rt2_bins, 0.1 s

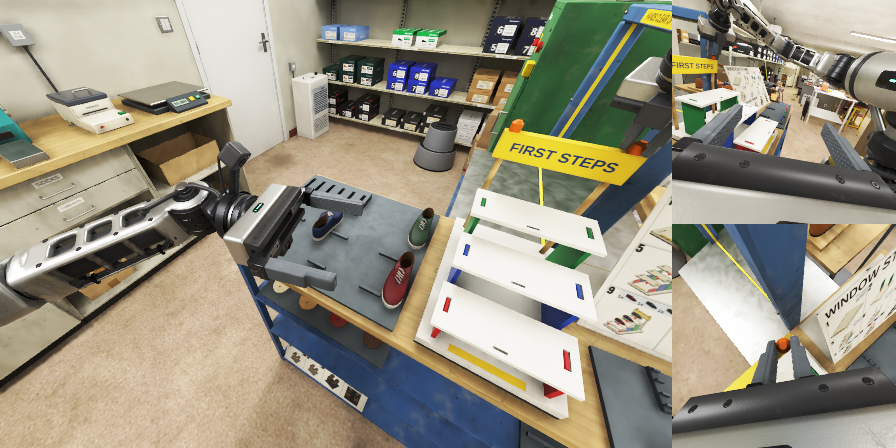R 494 -490 1163, 26 -44 -86, -87 -50 -1, 19. L 316 -4 1128, -30 -95 3, -95 30 -1, 110. Base. Camera 121 2 1338, 72 0 -69, 1 -100 0

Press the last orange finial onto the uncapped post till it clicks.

0 128 128 128 128 128 128 255 128 128 128 128 128 128 0 128 128 128
